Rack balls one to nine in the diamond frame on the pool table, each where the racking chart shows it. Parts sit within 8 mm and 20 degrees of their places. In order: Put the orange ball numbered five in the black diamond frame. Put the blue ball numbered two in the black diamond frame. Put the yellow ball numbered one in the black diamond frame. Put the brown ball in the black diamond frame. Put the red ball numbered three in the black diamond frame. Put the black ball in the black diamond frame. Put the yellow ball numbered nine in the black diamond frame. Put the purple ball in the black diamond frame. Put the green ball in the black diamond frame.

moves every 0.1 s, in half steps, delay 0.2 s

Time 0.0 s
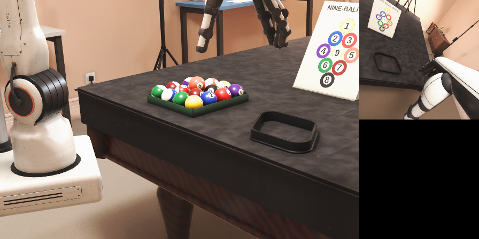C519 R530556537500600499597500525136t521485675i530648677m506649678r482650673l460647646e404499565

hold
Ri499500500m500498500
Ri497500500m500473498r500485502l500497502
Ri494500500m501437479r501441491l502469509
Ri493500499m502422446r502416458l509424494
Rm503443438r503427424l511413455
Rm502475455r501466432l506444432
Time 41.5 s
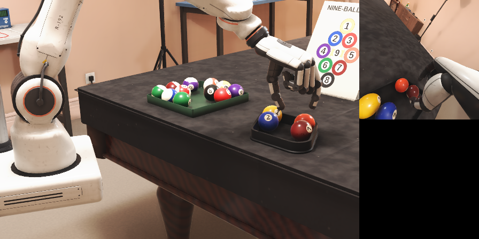C519 R572608597511599497594489468039t522525677i521608678m509563597r486557586l469556578e445506573

R447496595500492500500m500500503r500500503l500500502
R447498595500492502500r500500503l500500502
R445500596500492502500r500500502l501500502
R445500596500492502500l501500502
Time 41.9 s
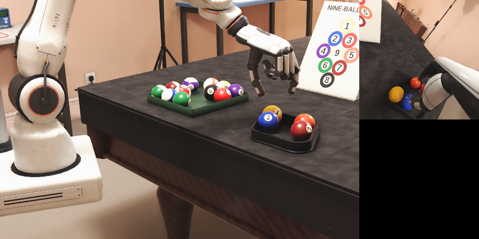C519 R562605617511599497596488473039t522524677i521608678m509562605r486557592l469556582e438504577

R446500594500490502500
R448500593502490502500l500499501
R446500594502492502500
R447500595502492502500
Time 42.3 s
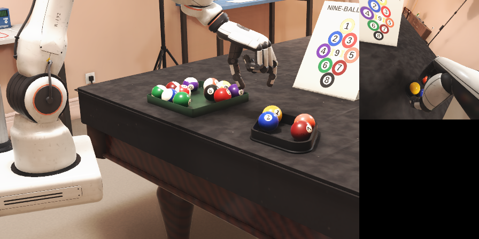C519 R550605638511599497597488479039t522524677i521608678m509562605r486557594l470556584e436504581

R447500595500492502500
R448500593500492502500
R450504591502492502500
R452512582502492502500
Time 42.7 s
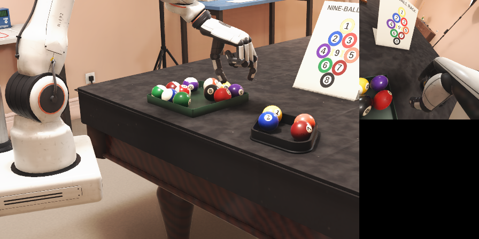C519 R538605659511599498598489484039t522524677i521608678m509562605r486557594l469555584e435506588

R463522564502492502500
R475526541
R489520518
R495508505502498500500
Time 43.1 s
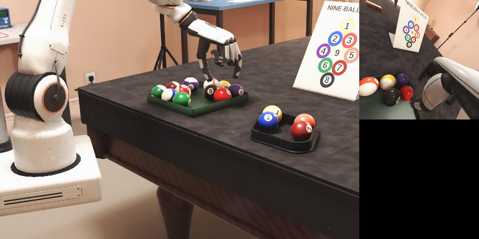C519 R529609676511599498599489489039t522524677i521608678m509562605r486557594l469555584e435509596

hold
hold
hold
hold
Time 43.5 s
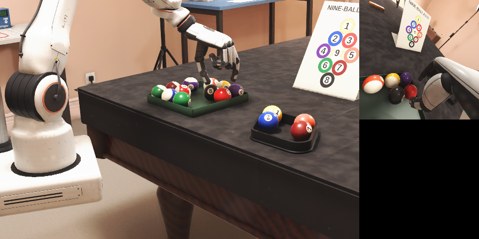C519 R528611677511599499599489490039t522524677i521608678m509562605r486557594l469555584e435510597

hold
R502512498
R504526499
R504540499
R504542497
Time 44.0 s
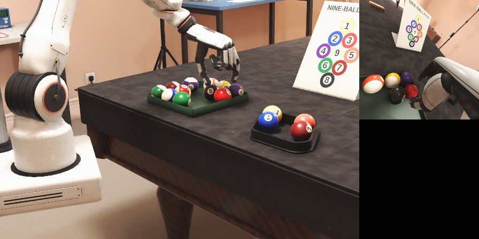C519 R529613677511599499599489490039t522524677i521608678m509562605r486557594l469555584e435510598

R503536495500500500500
R502526498
R500512498
hold
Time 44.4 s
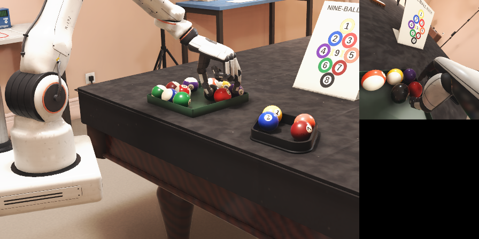C519 R530621677510599499599490490039t522524677i521608678m509562605r486557594l469555584e438512601

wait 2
Rt499504500i500498500
Rt499509500i500492500
R500498498t500512500i500488500
Rt500503500i500498500
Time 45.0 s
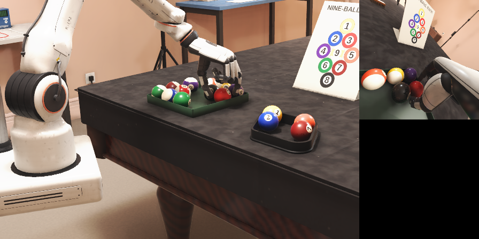C519 R530623677510599499599490490039t522525677i521608678m509562605r486557594l469555584e438513601

R500500498t501509498i501493498m500500497r500501497l501501498
Rt502518496i503484496m500499495r500500496l501501496
Rt502524494i503478495r500500496
R500496498t502522495m500500495r500500496l501501496
